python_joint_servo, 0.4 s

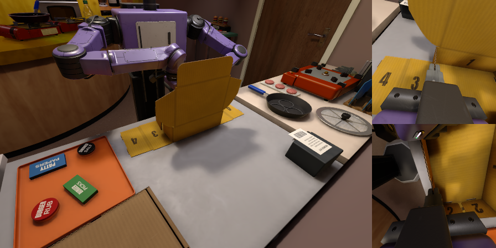R joints 81 31 92 115 -61 -110 28, 386 -37 70, -3 1 -100, 100 4 -3, 3. L joints 54 48 92 133 -151 -105 123, 478 119 63, 86 3 -51, 4 -100 0, 2. Torso joints 706. Base. Camera 981 -323 467, -68 40 -62, 49 87 4
right.servo_j([1.409, 0.534, 1.597, 2.010, -1.071, -1.918, 0.486])
right.gripper.move(0.003)
left.servo_j([0.951, 0.840, 1.601, 2.319, -2.632, -1.825, 2.150])
left.gripper.move(0.002)
torso.move(0.706)
base.move(0.000, 0.000, 0.000)

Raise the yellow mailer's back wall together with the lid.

right.servo_j([1.428, 0.535, 1.596, 2.014, -1.051, -1.919, 0.500])
right.gripper.move(0.028)
left.servo_j([0.947, 0.841, 1.590, 2.324, -2.645, -1.821, 2.151])
left.gripper.move(0.000)
